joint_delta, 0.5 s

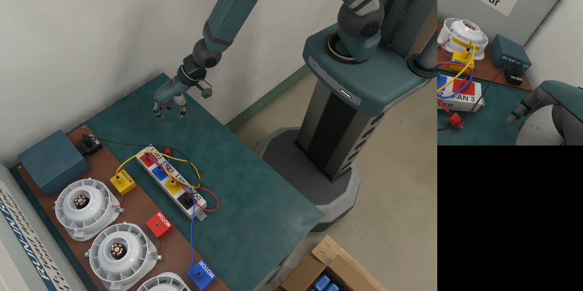R joints 20 33 119 -11 10, 576 -165 103, 8 9 -99, 88 -47 3, 24, tips 15 20 124, 15 74 125, 7 43 74. Torso joints 652. Camera 793 427 914, -29 -44 -85, -83 56 -1

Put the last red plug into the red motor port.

R443585481354588478t501519497i501482497m499500498
